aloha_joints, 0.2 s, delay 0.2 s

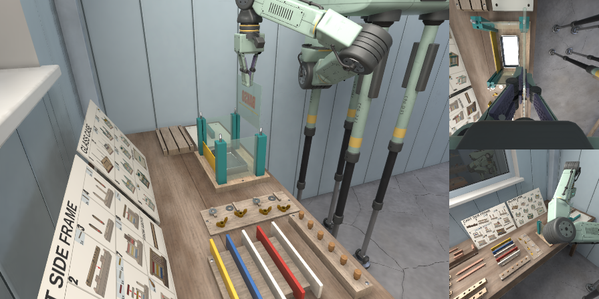R joints -75 108 54 124 -126 -108 29, 529 36 1046, 0 0 -100, -100 0 0, 4. Torso joints 617. Base. Camera 921 868 1252, -31 -84 -45, -94 35 -1
[-1.302, 1.877, 0.935, 2.171, -2.207, -1.877, 0.501, 0.03, 0.617, 0.000, 0.000, 0.000]

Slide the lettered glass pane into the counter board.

[-1.303, 1.859, 0.951, 2.194, -2.189, -1.866, 0.495, 0.00, 0.618, 0.000, 0.000, 0.000]
